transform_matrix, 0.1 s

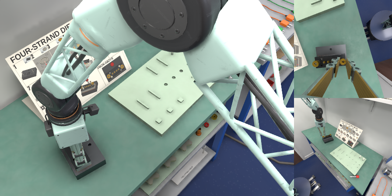R 784 166 106, 0 0 -100, -90 44 0, 27. Camera 294 377 1041, 42 -44 -79, -72 -69 0
matrix: -0.440 -0.898 0.002 0.784 -0.898 0.440 0.002 0.166 -0.003 -0.001 -1.000 0.106; gripper: 0.027

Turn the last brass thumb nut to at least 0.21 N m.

matrix: -0.742 -0.671 0.003 0.784 -0.671 0.742 0.001 0.165 -0.003 -0.001 -1.000 0.106; gripper: 0.000
